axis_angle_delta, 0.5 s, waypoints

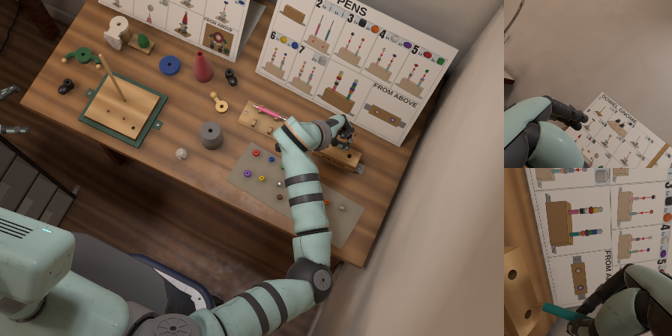R 630 -349 130, 0 -63 -78, 100 0 0, 0, tips 15 30 105, 14 48 106, 6 38 53. L 350 329 210, 72 -69 -1, -69 -72 -9, 81, tips 13 10 103, 18 -89 104, 3 -89 105. Base. Camera 141 -353 1368, 26 13 -96, 44 -90 -1

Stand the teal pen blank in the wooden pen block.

right position: 0.0 -1.3 0.0; rotation: -1.00 -0.01 0.00 6.1; gripper: 0.1; thumb: 0.0 0.9 -0.3; index: 0.1 -0.9 -0.3; middle: 0.0 -0.1 0.1
left position: 0.0 0.0 0.0; rotation: -0.14 -0.97 -0.20 0.3
base: 0.0 0.0 0.0
